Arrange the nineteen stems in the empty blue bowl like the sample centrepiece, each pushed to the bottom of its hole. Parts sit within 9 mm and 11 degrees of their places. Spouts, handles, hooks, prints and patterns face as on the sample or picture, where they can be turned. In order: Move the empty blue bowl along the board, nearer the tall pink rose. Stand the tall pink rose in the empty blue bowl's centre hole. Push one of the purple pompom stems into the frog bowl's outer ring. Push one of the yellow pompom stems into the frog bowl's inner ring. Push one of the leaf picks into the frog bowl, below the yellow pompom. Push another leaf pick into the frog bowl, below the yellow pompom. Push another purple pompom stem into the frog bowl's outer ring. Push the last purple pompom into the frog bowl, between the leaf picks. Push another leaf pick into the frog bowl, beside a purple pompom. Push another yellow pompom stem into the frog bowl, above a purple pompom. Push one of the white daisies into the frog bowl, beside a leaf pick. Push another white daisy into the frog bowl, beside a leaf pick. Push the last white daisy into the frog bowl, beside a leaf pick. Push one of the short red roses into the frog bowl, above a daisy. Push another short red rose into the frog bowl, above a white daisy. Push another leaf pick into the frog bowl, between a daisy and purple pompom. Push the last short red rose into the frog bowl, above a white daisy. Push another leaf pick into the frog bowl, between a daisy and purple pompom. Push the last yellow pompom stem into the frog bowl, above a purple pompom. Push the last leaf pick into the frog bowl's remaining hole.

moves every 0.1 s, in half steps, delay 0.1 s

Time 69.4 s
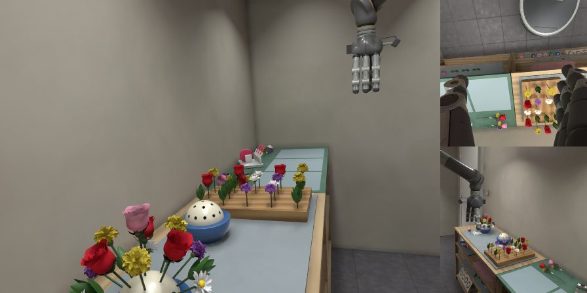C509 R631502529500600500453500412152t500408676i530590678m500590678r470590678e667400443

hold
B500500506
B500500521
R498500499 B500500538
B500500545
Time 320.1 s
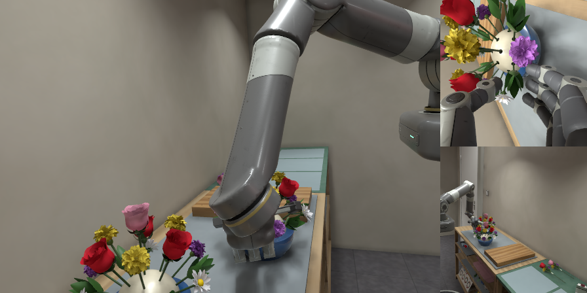C509 R508575416507555583507583445039t500468675i530529678m500531678r470529678e543459403

R496480474i500501500r500501500
R497460472496500500500
R501440478491500500500t500495500i500505500m500504499r500505500
R513416495486500503500t500487500i500513500m500513499r500513500
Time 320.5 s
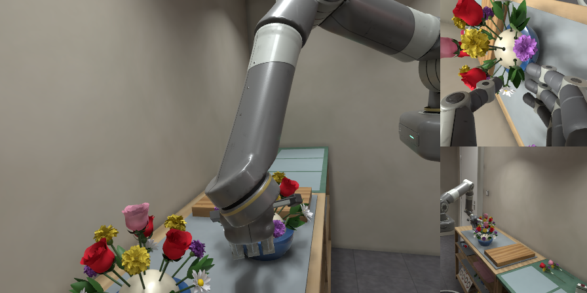C509 R507567410507558581506581442040t500467675i530531678m500531678r470530678e545452403

R525402507481500503500t500479500i500520500m500520500r500521500e544398558
R533398519478500501500t500481500i500519500m500519500r500519500e558392573
R538400527476500500500i500512500e573392578
R545402532476502500500e589396576
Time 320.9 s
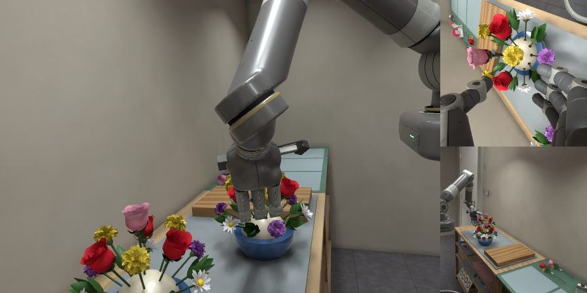C509 R514545413505570571506571429080t500448676i530551678m500551678r470551678e559429418

R549404537476502500500e603402569
R549408539476502500500
R546412540478502501500
R542414538480502500500
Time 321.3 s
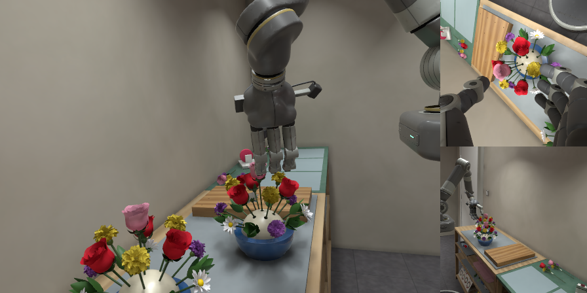C509 R523527420504581558505558419084t500446676i530552678m500553678r470553678e577413429

R538420532483502499500
R527436523487502499500
R514454513492502499500
R504476506
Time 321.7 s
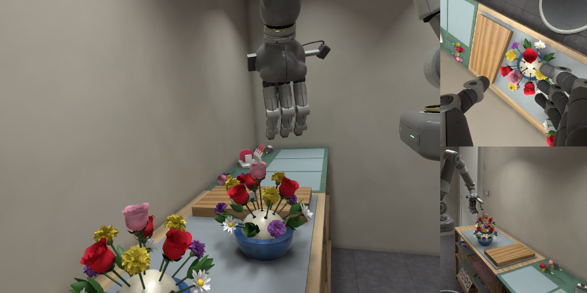C509 R531510426503588548504548412084t500445676i530553678m500553678r470553678e605400429

R499494502500500500500
R499500502500500500500
R500500500
hold
hold
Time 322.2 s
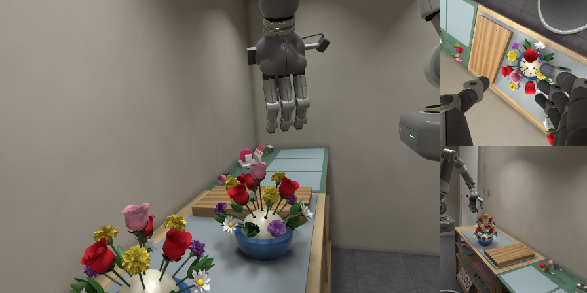C509 R531510426504588547504547412084t500445676i530553678m500553678r470553678e606399429

hold
hold
hold
hold
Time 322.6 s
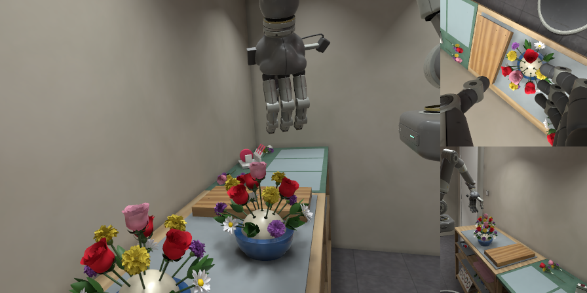C509 R531510426504588547504547412084t500445676i530553678m500553678r470553678e606399429

hold
hold
hold
hold
